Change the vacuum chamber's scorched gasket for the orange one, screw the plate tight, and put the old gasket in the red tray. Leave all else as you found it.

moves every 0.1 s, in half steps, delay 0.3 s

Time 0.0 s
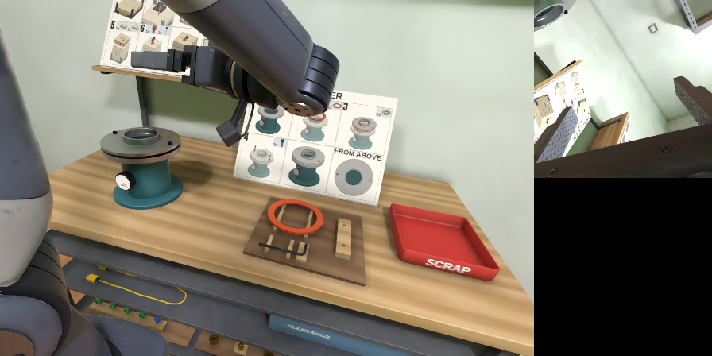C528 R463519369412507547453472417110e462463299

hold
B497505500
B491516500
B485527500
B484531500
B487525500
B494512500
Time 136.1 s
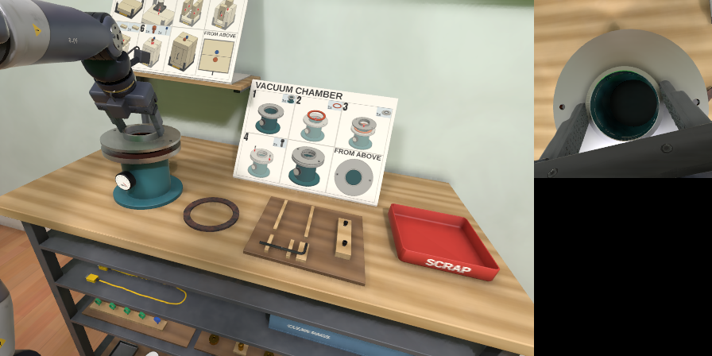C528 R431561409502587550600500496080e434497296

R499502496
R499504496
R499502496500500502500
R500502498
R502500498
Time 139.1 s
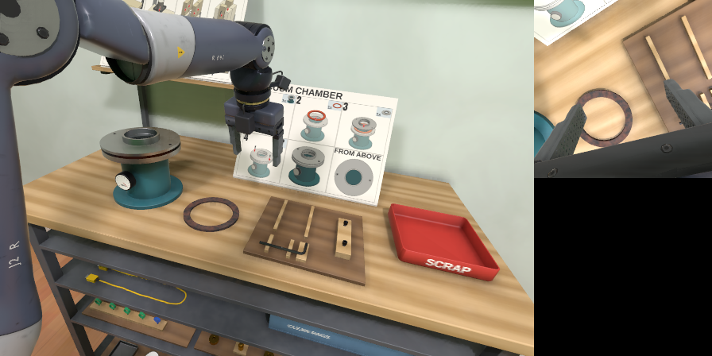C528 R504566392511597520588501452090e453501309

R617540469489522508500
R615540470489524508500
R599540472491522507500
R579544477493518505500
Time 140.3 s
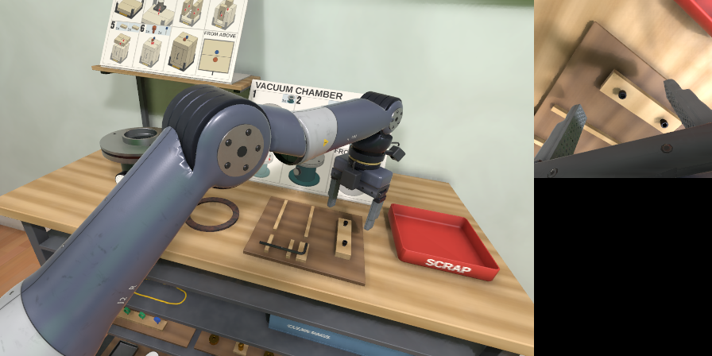C528 R555590378500600500564500423090e489528324

R496498499
hold
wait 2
R498512498500510500460
R498522498500520500460
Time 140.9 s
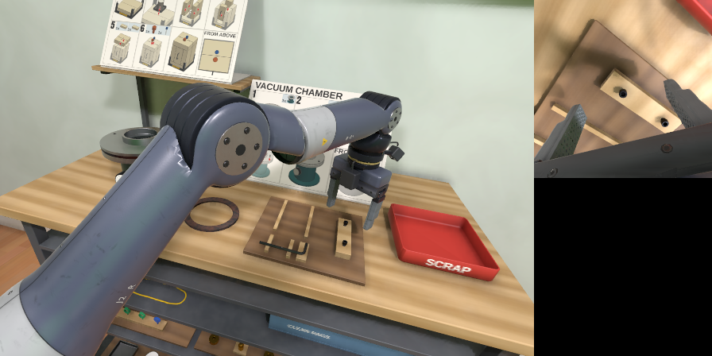C528 R554590378500600500564500423090e489527324

R500524500500516500460
R500518498500506500460
R500510498500502500460
R500502500500500500460
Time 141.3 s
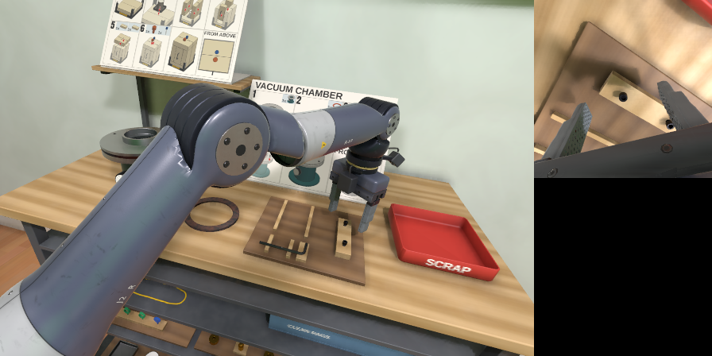C528 R554593378500600500557500417072e489527324

R498500500500500500465
R498498498
hold
hold
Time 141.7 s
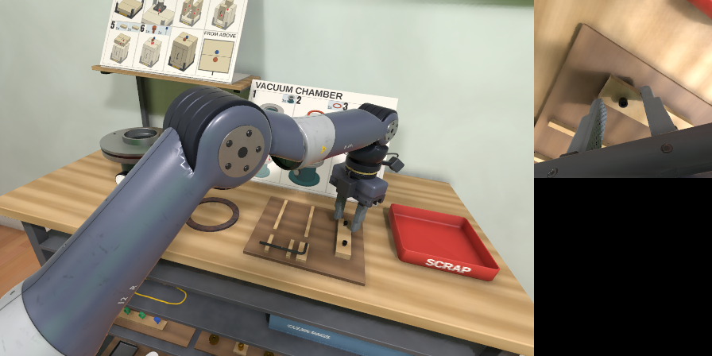C528 R554596378500600500555500417036e490528325

hold
R498498500500500500485
hold
hold
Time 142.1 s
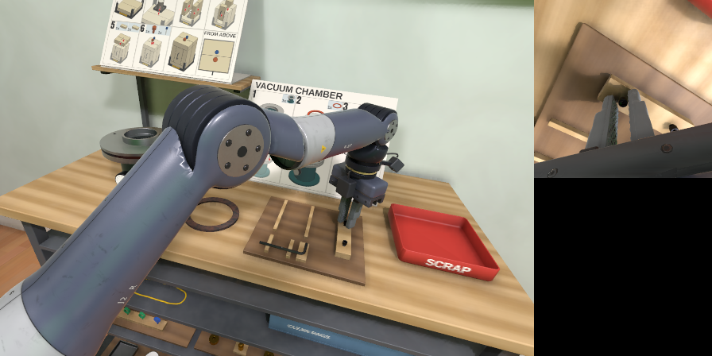C528 R554596378500600500555500417014e489528325

R500498498
R500496498
R500486498
R500472498
R498458498
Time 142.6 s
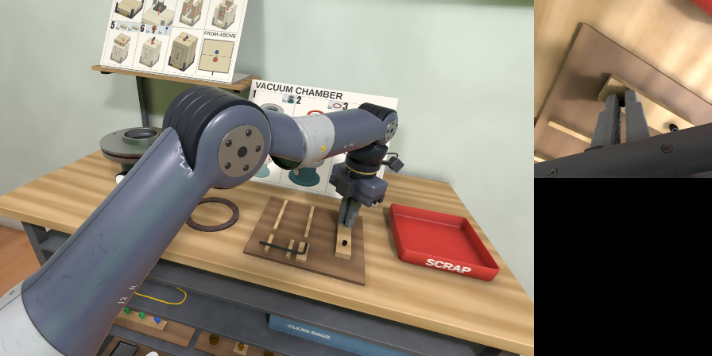C528 R554596378500600500555500417008e489528325

R494450499500496500500
R474448504500476500500
R453452509500454500500
R433462515500436500500
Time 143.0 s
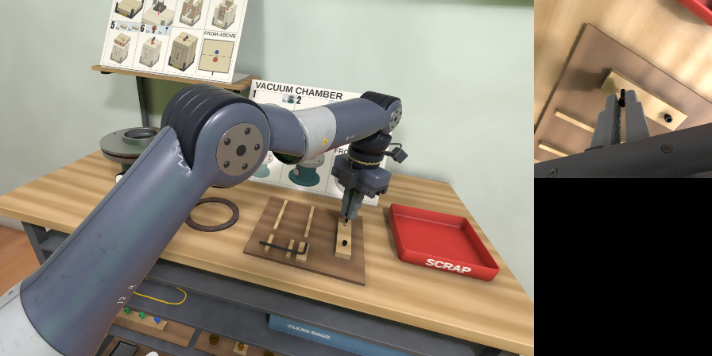C528 R554589378500600500555500417008e489527324

R424470516500426502500
R418474517500422502500
R418474517500420502500
R420474517500420502500
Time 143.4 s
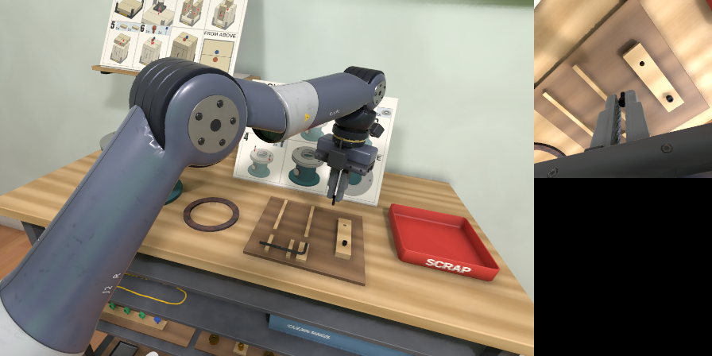C528 R543580381500600500583500444008e483521323

R422474516500420500500
R418474519500420500500
R420474519500420502500
R420474517500420502500
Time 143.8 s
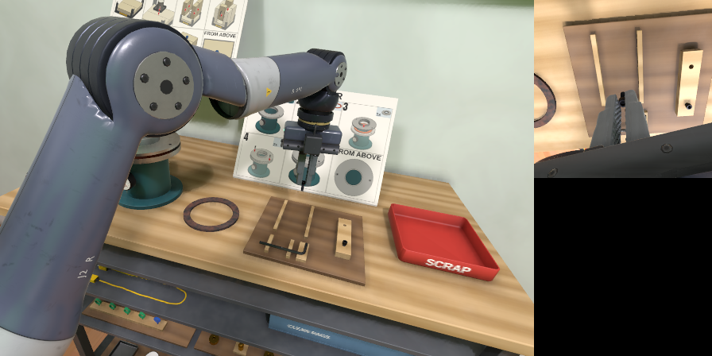C528 R525574385500600500600500502008e471513321

R420474517500420502500
R420474517500420502500
R420474517500420502500
R420472517500420500500
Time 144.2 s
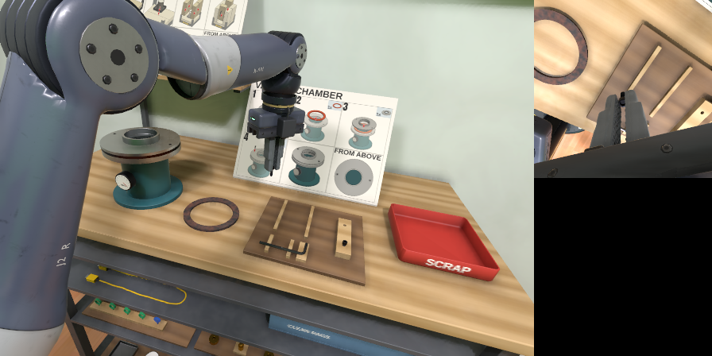C528 R507568389500600500580500560008e462508319

R420474517500420500500
R422474516500420502500
R420474517498420502500
R420474517500420502500
